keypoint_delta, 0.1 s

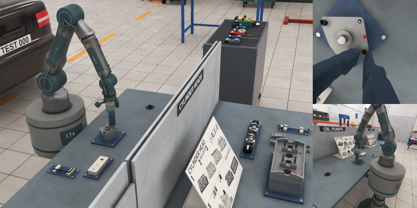R -284 1003 1710, -1 100 1, -12 -1 99, 13. Base. Camera 1076, -2 46 89, 100 4 0

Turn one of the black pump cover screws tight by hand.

R494500503502501498502501498 B500500500
